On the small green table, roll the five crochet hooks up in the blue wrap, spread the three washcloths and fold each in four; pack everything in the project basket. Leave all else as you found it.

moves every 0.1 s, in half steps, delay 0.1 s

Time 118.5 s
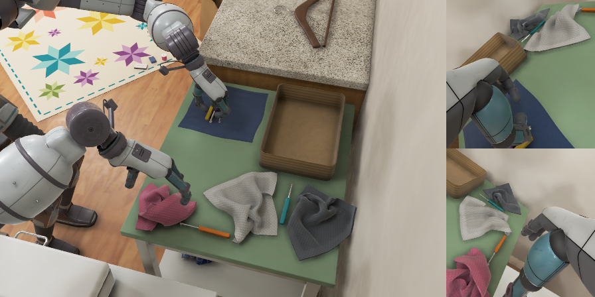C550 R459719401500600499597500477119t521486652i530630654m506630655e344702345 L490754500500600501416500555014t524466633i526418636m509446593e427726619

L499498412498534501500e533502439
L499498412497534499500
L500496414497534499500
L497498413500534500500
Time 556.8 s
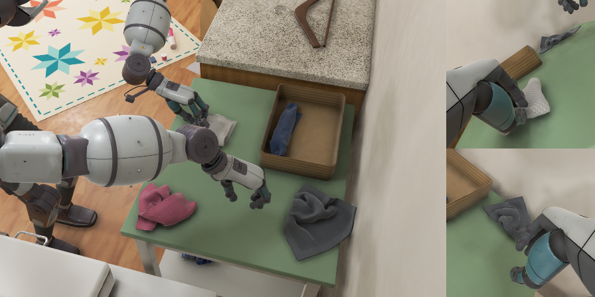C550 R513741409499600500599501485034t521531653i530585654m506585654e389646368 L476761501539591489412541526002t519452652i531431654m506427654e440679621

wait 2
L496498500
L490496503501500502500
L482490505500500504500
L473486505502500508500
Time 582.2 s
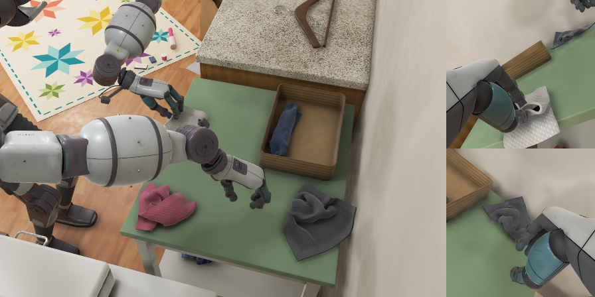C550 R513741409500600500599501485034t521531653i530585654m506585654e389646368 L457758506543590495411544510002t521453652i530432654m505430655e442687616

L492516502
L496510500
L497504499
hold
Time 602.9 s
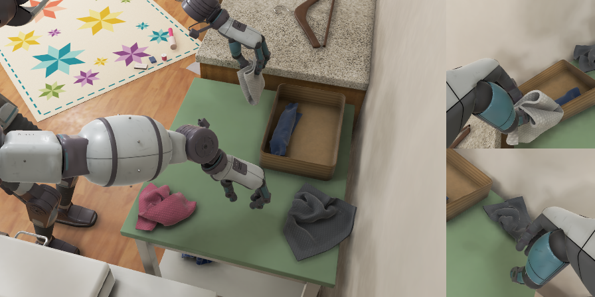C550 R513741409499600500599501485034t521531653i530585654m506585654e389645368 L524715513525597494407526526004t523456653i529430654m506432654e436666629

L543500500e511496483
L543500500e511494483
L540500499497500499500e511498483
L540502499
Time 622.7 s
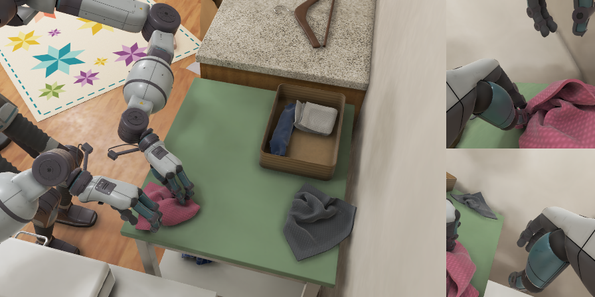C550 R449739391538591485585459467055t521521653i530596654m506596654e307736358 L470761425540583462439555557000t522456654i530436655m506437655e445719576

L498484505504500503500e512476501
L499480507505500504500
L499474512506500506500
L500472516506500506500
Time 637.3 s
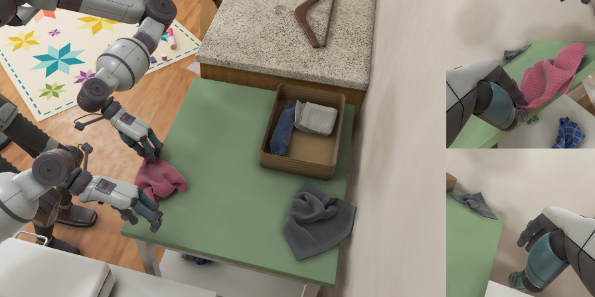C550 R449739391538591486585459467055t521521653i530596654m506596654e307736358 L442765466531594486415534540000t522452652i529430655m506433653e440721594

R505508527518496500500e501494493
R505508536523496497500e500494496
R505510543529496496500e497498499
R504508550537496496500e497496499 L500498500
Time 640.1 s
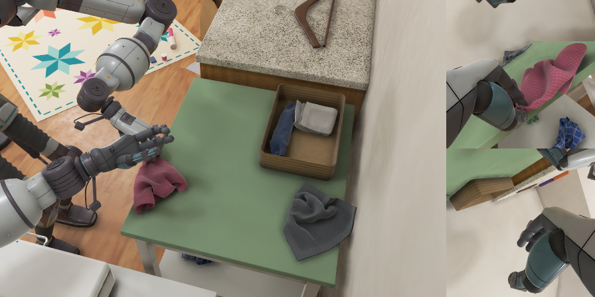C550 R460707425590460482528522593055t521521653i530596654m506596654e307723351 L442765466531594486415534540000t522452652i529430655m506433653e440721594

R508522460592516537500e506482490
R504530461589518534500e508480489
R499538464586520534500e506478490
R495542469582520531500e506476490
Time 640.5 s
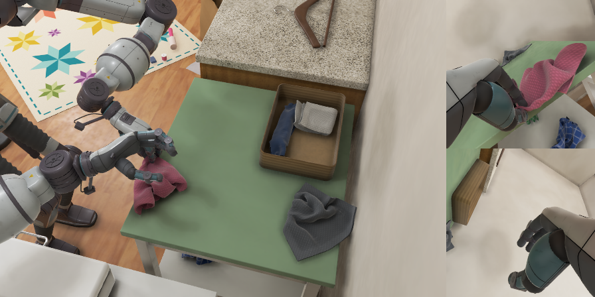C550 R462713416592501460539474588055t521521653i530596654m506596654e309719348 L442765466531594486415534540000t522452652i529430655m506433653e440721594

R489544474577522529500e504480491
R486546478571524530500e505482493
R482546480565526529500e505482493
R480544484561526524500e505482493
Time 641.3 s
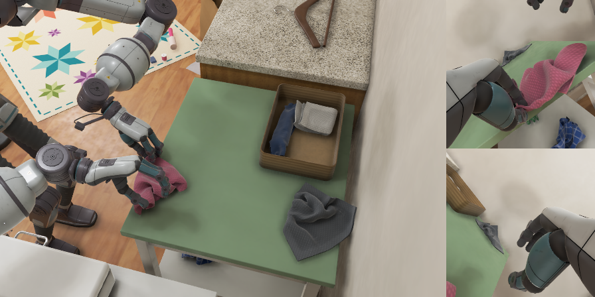C550 R454734407562572470578439516055t521521653i530596654m506596654e310711345 L442765466531594486415534540000t521452652i529430655m506433653e440721594

R477530494534522516500e503490496
R479524495526520515500e504490495
R480522497523516513500e504494500
R483516498517514511500e501494497
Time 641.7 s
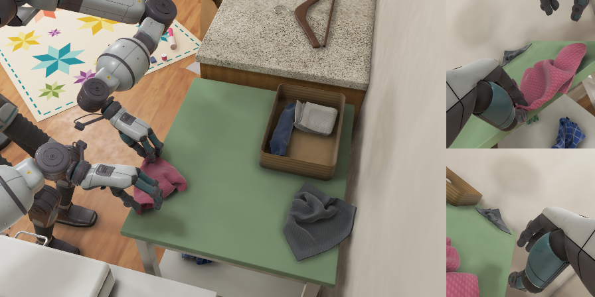C550 R448742406549585482585449488055t521521653i530596654m506596654e311709344 L442765466531594486415534540000t521452652i529430655m506433653e440721594

R486512496514512509500e502496499
R492508498509508504500e502498499
R495506498504504503500
R497502499501502502500
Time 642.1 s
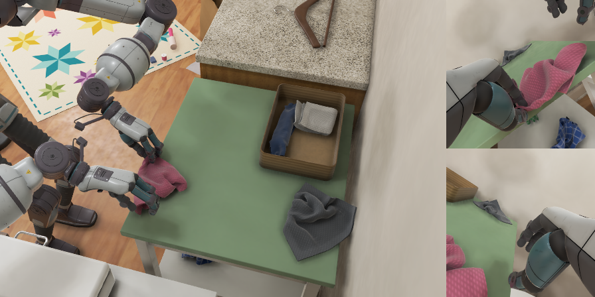C550 R445745406543590488586456475055t521521653i530596654m506596654e311708344 L442765466531594486415534540000t521452652i529430655m506433653e440721594

hold
hold
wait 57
L502496499
L504492498
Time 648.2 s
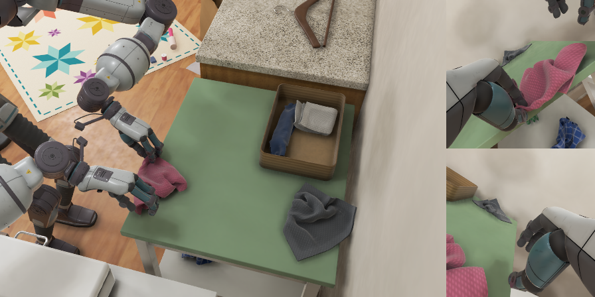C550 R445745406542590488586456474055t521521653i530596654m506596654e311708344 L442765466531594486415534540000t521452652i529430655m506433653e440721594

L506484494500502500500
L508476494e510480497
L511468492e513476495
L514466492500502500500e512476496
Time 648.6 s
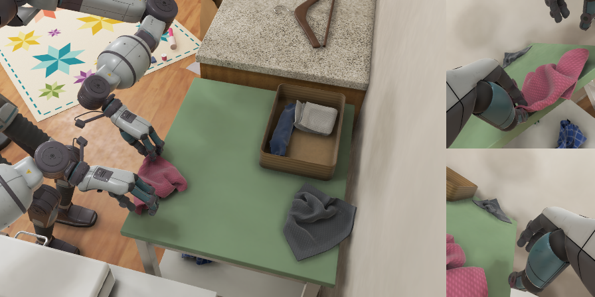C550 R445745406542590488586456474055t521521653i530596654m506596654e311708344 L443761465531594485415534541000t521452652i529430655m506433653e441719594

L513466491e512480496
L513464491e512480498
L513464491498502501500e509480495
L515466490e510478497
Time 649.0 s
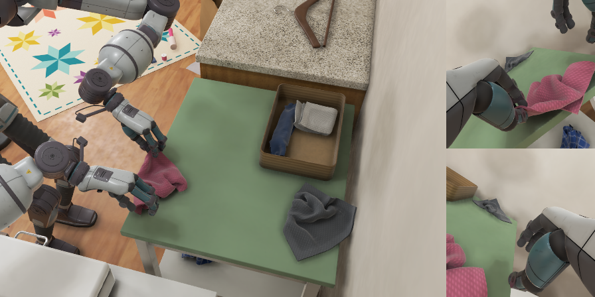C550 R445745406542590488586456474055t521521653i530596654m506596654e311708344 L446754463531594485416534541000t521452652i529430655m506433653e444715593

L515466490501502502500
L517466489
L517466489501504502500
L518468488
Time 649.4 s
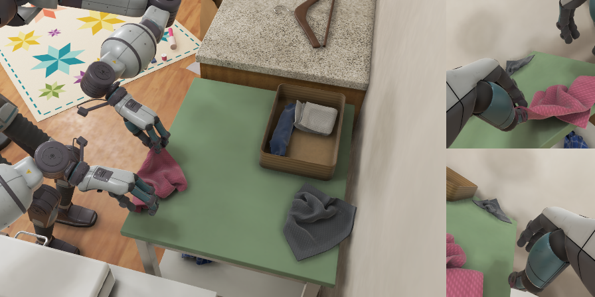C550 R445745406542590488586456474055t521521653i530596654m506596654e311708344 L449746461529594485416533543000t521452652i529430655m506433653e446710591

L518468488501502502500e512476496
L517468489501502502500e512472493
L518464488501504502500
L517468489
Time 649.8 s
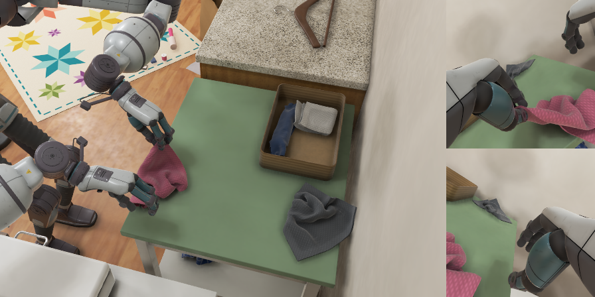C550 R445745406542590488586456474055t521521653i530596654m506596654e311708344 L453739458528595485417532545000t521452652i529430655m506433653e448705590

L517470489501502502500
L513476491
L510482493500502500500
L504490495
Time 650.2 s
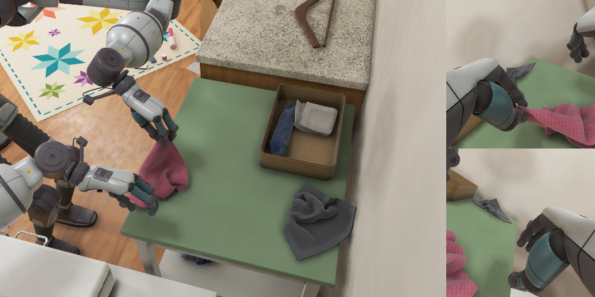C550 R445745406542590488586456474055t521521653i530596654m506596654e311708344 L456734456527595485417531546000t521452652i529430655m506433653e450701589

L504494498
hold
hold
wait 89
R496504502499500498500t500497500i500502500m500502500
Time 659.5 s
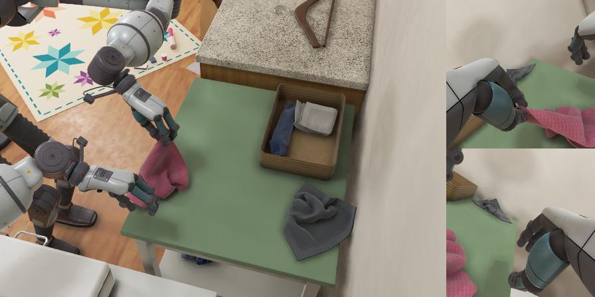C550 R445745406542590488586456474055t521521653i530596654m506596654e311708344 L457733456527595485417531547000t521451652i529430655m506433653e450700589

R492508506497502495500t500494500i500505500m500505500
R485516510497504490500t500491500i500509500m500509500
R478524514495504487500t500492500i500508500
R473528517493506483500
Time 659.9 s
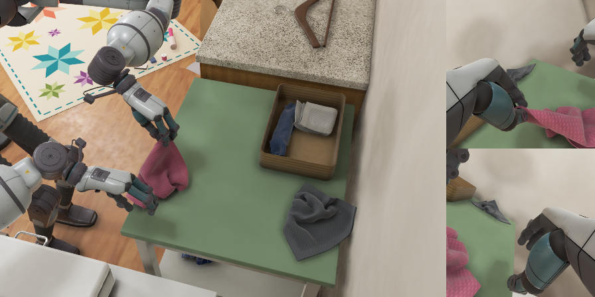C550 R443747407546587485583451474069t521514653i530603654m506603654e310710344 L457733456527595485417531547000t521451652i529430655m506433653e450700589

R469532519493508479500
R468536521493508479500m500501500
R469536523491508480500
R472532528494508485500t501496500i500503500m500504500
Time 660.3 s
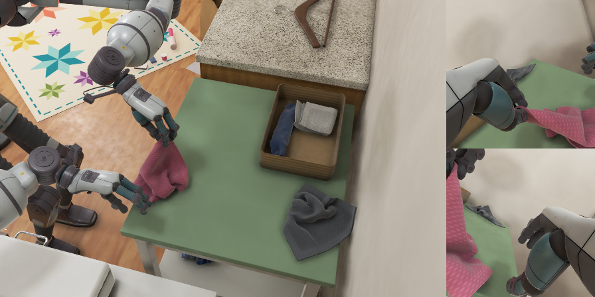C550 R437753410556580480575440473075t521511653i530606654m506605654e304717348 L457733456527595484417531547000t521451652i529430655m506433653e450700589

R475530529497510490500t500495500i500504500m500505500e495554530
R478530532497510495500t500496500i500504500e503556530
R481530533497510495500e503560535
R479530534498510496500
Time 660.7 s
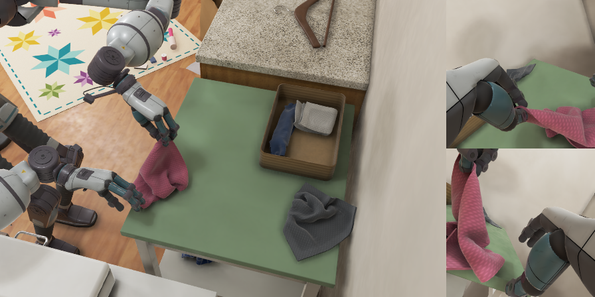C550 R432760417561574473568433470084t521506653i530610654m506610654e302729354 L457733456527595485417531547000t521451652i529430655m506433653e450700589

R479528534498510496500
R483526536497508499500
R487526536498506501500
R491522534502504504500 L500500500
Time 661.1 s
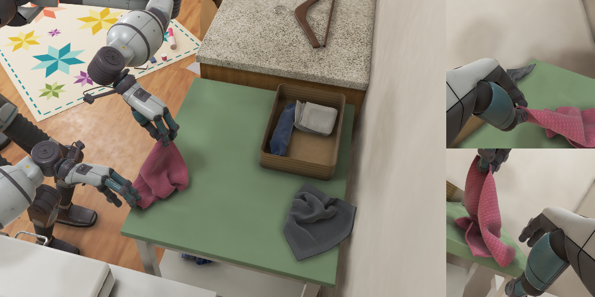C550 R428765424561572468564431466084t521506653i530610654m506610654e302741362 L457733456527595485417531547000t521451652i529430655m506433653e450700589

R496518531
R499510523502500504500
R499508514e507506505
Re506500499
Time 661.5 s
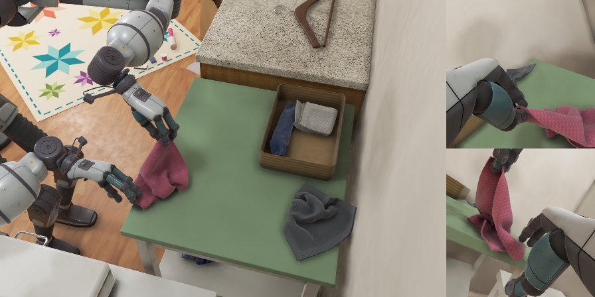C550 R427769430559574468565433465084t521506653i530610654m506610654e303748368 L457733456527595485417531547000t521451652i529430655m506433653e450700589

hold
hold
hold
hold
hold
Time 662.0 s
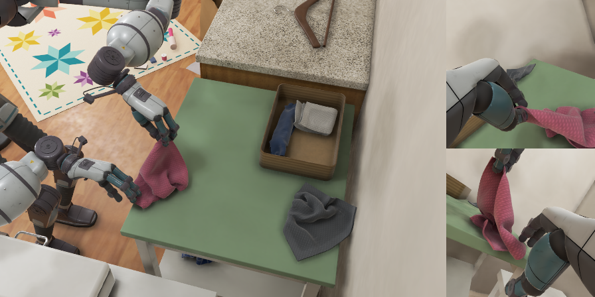C550 R426769430559574468565433465084t521506653i530610654m506610654e304748368 L457733456527595485417531547000t521451652i529430655m506433653e450700589

R498500508t500501500i500498500m500498500
R492500515t500502500
R492504515t500504500i500498500m500499500
R495506512t500502500m500499500
R497508506m500499500
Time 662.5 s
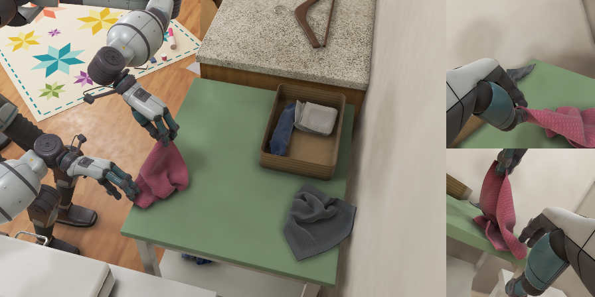C550 R425769433559574468565433465081t521508653i530608654m506609654e304750369 L457733456527595485417531547000t521451652i529430655m506433653e450700589

R497512504i500499500m500498500
R499512503m500499500
R500510500t500501500i500499500m500499500
R504506498
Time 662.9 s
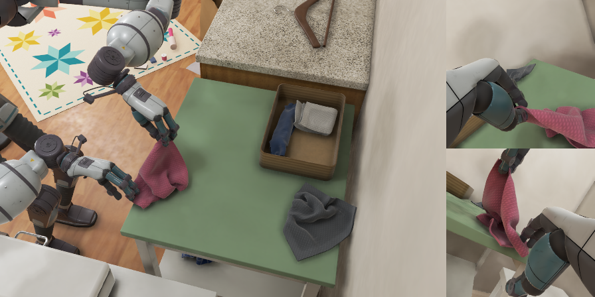C550 R425771434559574468565433465079t521509653i530608654m506608654e303751370 L457733456527595485417531547000t521451652i529430655m506433653e450700589

R507504496i500499500
R511500494m500499500
R514500492t500501500i500498500
R519500490m500499500
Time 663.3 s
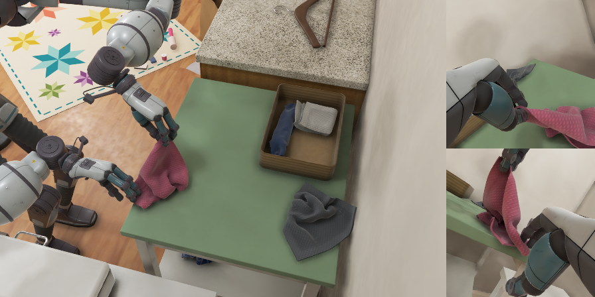C550 R426772433559574468565433465078t521509653i530607654m506607654e303752370 L457733456527595485417531547000t521451652i529430655m506433653e450700589

R521498489t500501500m500499500e514494492
R520498487m500499500e514492492
R520500487t500501500i500499500m500499500e511494494
R519500490m500499500e510498497
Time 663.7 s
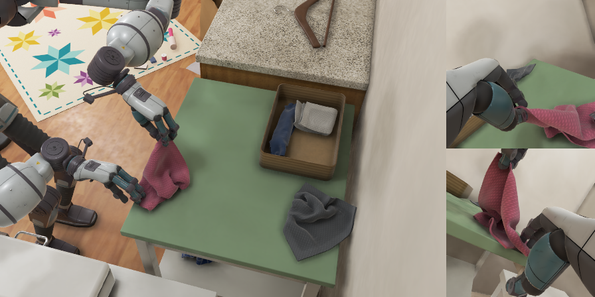C550 R430772431559574468565433465075t521510653i530606654m506606654e306751369 L457733456527595485417531547000t521451652i529430655m506433653e450700589

R518498491t500502500i500499500m500499500
R516498492t500501500i500499500m500499500
R514500492
hold
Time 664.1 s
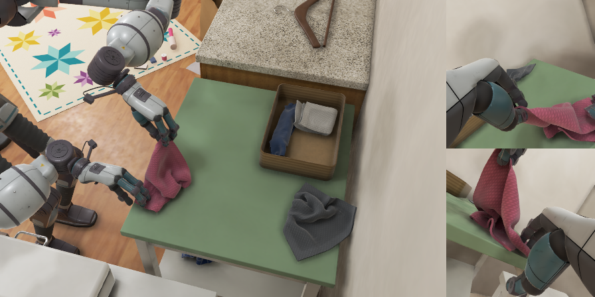C550 R434772429559574468565433465074t521511653i530605654m506605655e308750369 L457733456527595485417531547000t521451652i529430655m506433653e450700589

R502500499i500499500
hold
Ri500499501
hold
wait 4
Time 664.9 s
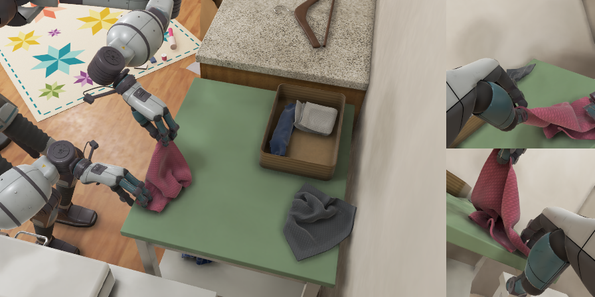C550 R435772428559574468565433465073t521511653i530604655m506605655e308750369 L457733456527595485417531547000t521451652i529430655m506433653e450700589

Ri500500499
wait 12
Ri500500501
hold
hold
hold
hold
hold
Ri500500499
hold
hold
hold
hold
hold
hold
hold
hold
hold
Rt500503500i500497500m500496500 L500496500
R499498498t500505500m500499500 L502492499
R497494499t500501500i500498500m500499500 L503486496500498500500e505486493
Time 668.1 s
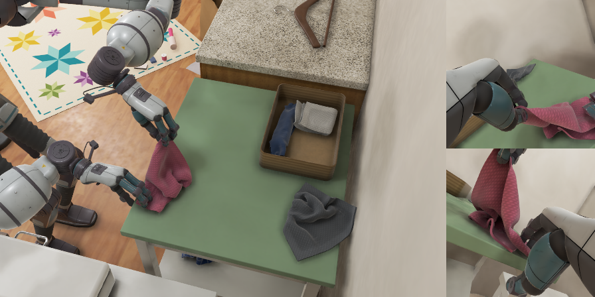C550 R435772428559574468565433465072t521512653i530604654m506604655e308750369 L457732456527595485417531547000t521451652i529430655m506433653e450700589

R496490497t500502500i500498500m500499500 L503480496500496500500
R495488498t500507500i500495500m500496500 L503474494500496500500
R494486497t500502500i500497500m500497500 L503472494501496502500
R494486497t500504500i500495500m500495500 L505470493503494501500
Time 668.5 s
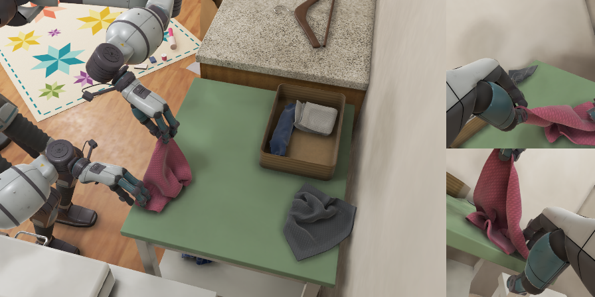C550 R434770428559574468565433465065t521516653i530601654m506602655e308749368 L457728455527595485416531545000t521451652i529430655m506433653e451698587

R494488494i500498500m500499500 L505470493503494501500
R495490491499498498500t500507500i500495500m500498500 L506470490501494502500e508480477
R494490489498496496500t500501500i500499500m500498500 L504470491501494502500e509478479
R494490489497496495500t500504500i500497500m500497500 L504470491501494502500e508480477
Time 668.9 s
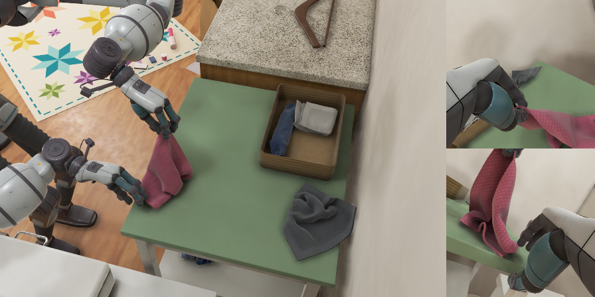C550 R433767427559574468565433465056t522521653i530596654m506598655e307747366 L458722453526596487414529542000t521451652i529430655m506433653e453694582

R494492489499496494500t500498500i500501500m500498500 L504470491501494502500e507480476
R493490488500496496500 L506470490501494502500
R493492488498496496500 L506470490501494502500
R495492487498496496500 L504470491501494502500
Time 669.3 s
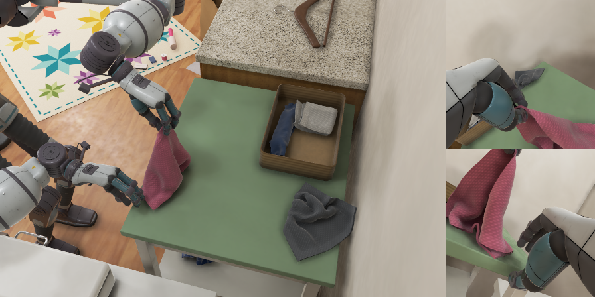C550 R432765424563571469564430468054t522521653i530595654m506596655e304743363 L459716452526596489412528538000t521451652i529430655m506433653e454690578

R496492488498496496500 L504470491501494502500
R494492489498496496500e493474483 L504470491503494501500
R494492489498498496500e493476483 L506470490503494501500
R494492489498498496500 L504472491500494500500
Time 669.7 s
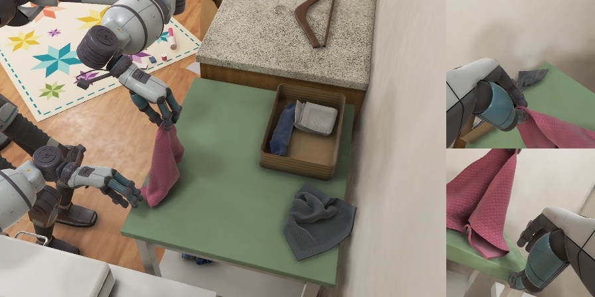C550 R431763422566569470563428471055t521521653i530596654m506596655e302738360 L460709450525596491410526534000t521451652i529430655m506433653e455687573

R495494491498498496500 L503478494500494500500
R497496495 L503484496
R500498496499498498500 L503490496
L502496499
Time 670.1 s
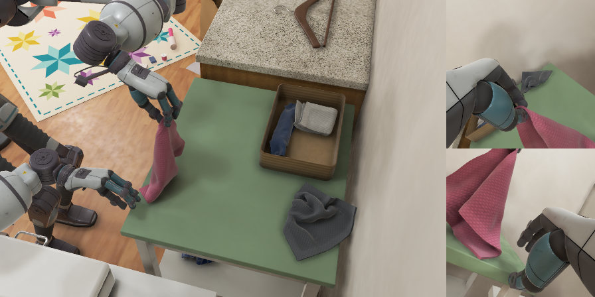C550 R430762420568567470562426473055t521521653i530596654m506596655e300735358 L461704448525597492409526531000t521451652i529430655m506433653e456684569

R499500498
hold
hold
hold
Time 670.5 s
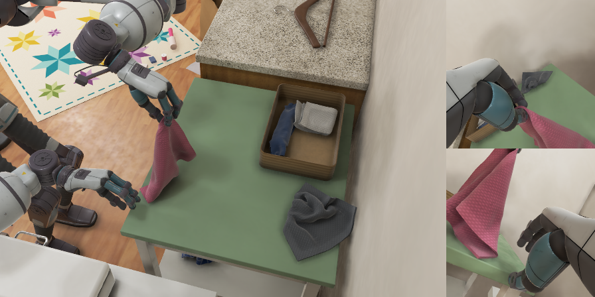C550 R430762420568567470561426473055t521521653i530596654m506596655e300734357 L461704448525597492409526531000t521451652i529430655m506433653e456684569

hold
hold
hold
hold
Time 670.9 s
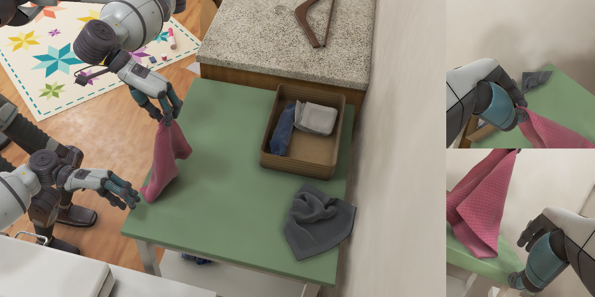C550 R430762420568567470561426473055t521521653i530596654m506596655e300734357 L461704448525597492409526531000t521451652i529430655m506433653e456684569

hold
hold
hold
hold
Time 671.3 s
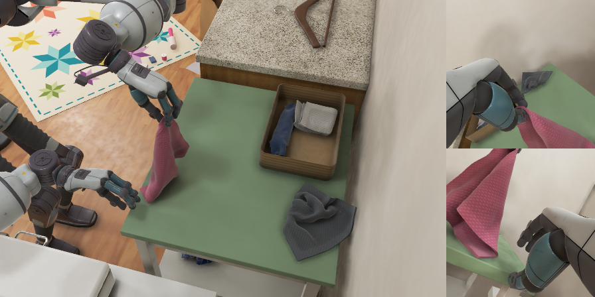C550 R430762420568567470561426473055t521521653i530596654m506596655e300734357 L461704448525597492409526531000t521451652i529430655m506433653e456684569

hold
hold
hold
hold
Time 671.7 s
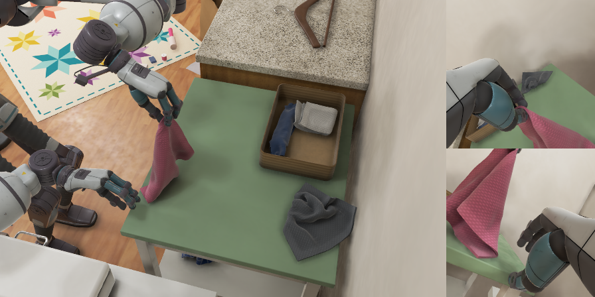C550 R430762420568567470561426473055t521521653i530596654m506596655e300734357 L461704448525597492409526531000t521451652i529430655m506433653e456684569

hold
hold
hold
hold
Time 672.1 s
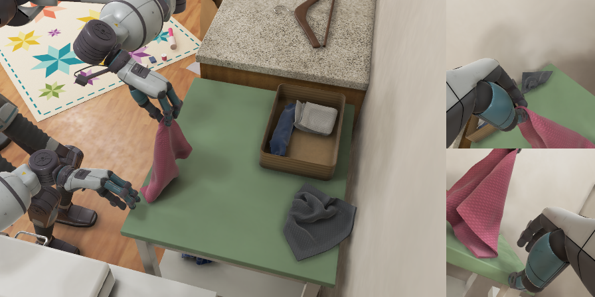C550 R430762420568567470561426473055t521521653i530596654m506596655e300734357 L461704448525597492409526531000t521451652i529430655m506433653e456684569

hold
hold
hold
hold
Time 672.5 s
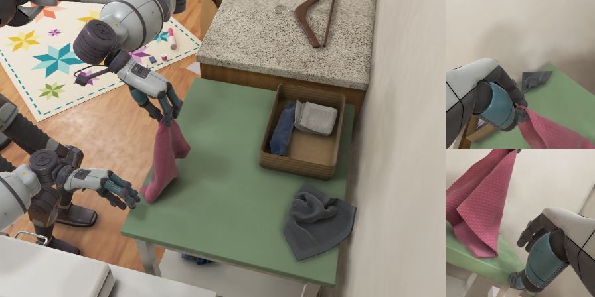C550 R430762420568567470561426473055t521521653i530596654m506596655e300734357 L461704448525597492409526531000t521451652i529430655m506433653e456684569

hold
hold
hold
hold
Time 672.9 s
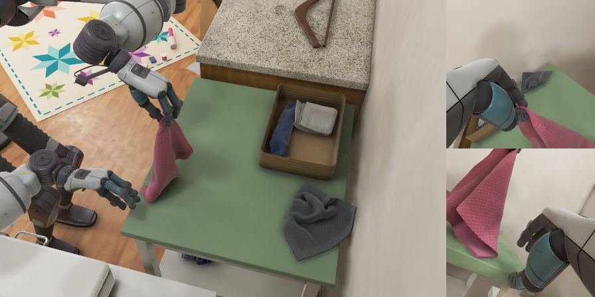C550 R430762420568567470561426473055t521521653i530596654m506596655e300734357 L461704448525597492409526531000t521451652i529430655m506433653e456684569

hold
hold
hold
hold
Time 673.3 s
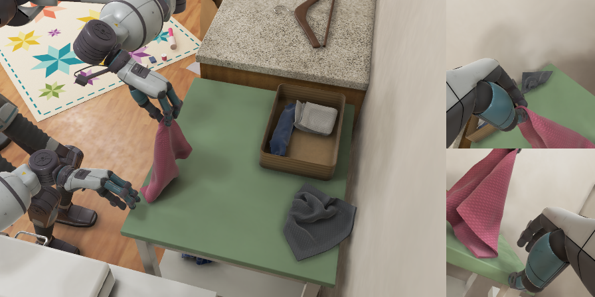C550 R430762420568567470561426473055t521521653i530596654m506596655e300734357 L461704448525597492409526531000t521451652i529430655m506433653e456684569

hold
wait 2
L504502500499498503500
L508504502
L516510505501498502500
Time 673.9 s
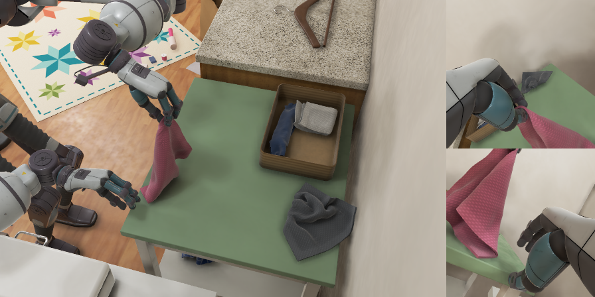C550 R430762420568567470561426473055t521521653i530596654m506596655e300734357 L462704448524597492408526531000t521451652i529430655m506433653e456684569

L524516507501496502500
L532520508501494502500e500506516
L535522511499494503500e498506517
L538522512500494504500e498506517
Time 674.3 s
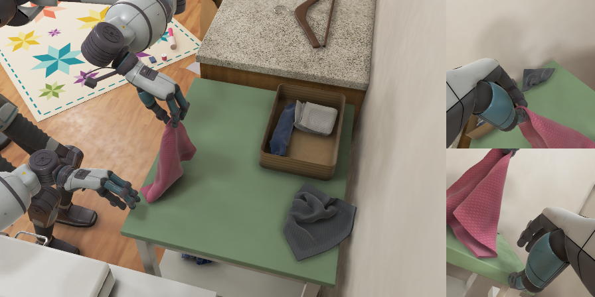C550 R430762420568567470561426473055t521521653i530596654m506596655e300734357 L466707450523597493407524528000t521451652i529430655m506433653e456685571

L536524513502494504500
L535524511501494502500
L533524512499496503500
L533524514500496504500
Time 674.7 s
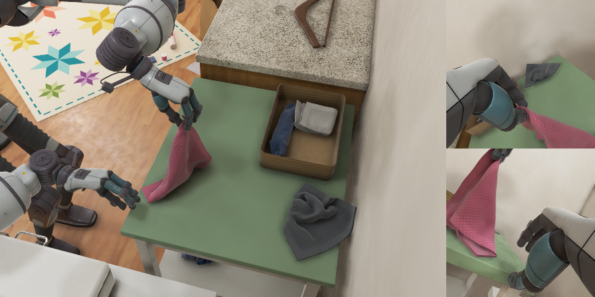C550 R430762420568567470561426473055t521521653i530596654m506596655e300734357 L474712452521598495405521524000t521451652i529430655m506433653e455687574

L534526516500496504500
L529528516502498504500
L527530517502498504500
L527530517500498504500e495508521
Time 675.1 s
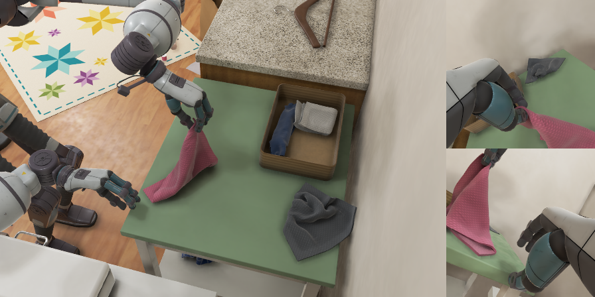C550 R430762420568567470561426473055t521521653i530596654m506596655e300734357 L481718455518598496404518522000t521451652i529430655m506433653e454690577

L528530519500498504500
L528528519500498504500
L526530518500498504500
L526530520500498504500
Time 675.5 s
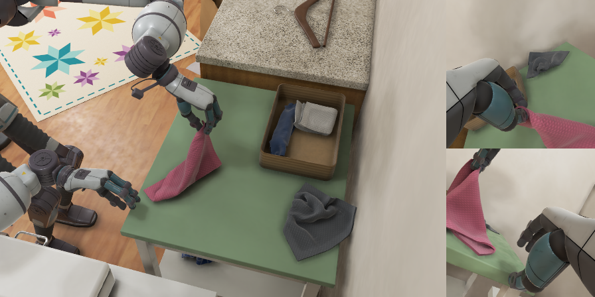C550 R430762420568567470561426473055t521521653i530596654m506596655e300734357 L486723459515599497403515521000t521452652i529430655m506433653e453693581

L528530519500498504500
L526530520502498504500
L526532518502498504500e496506514
L524532519500500504500
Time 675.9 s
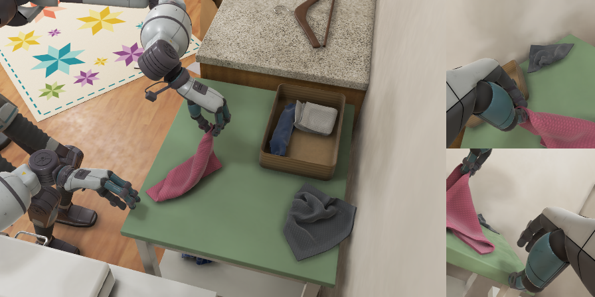C550 R430762420568567470561426473055t521521653i530596654m506596655e300734357 L492731463511599497403511519000t521452652i529430655m506433653e452696585

L525530521501500506500
L523532522501498506500
L523532522501498506500
L522532520501500506500
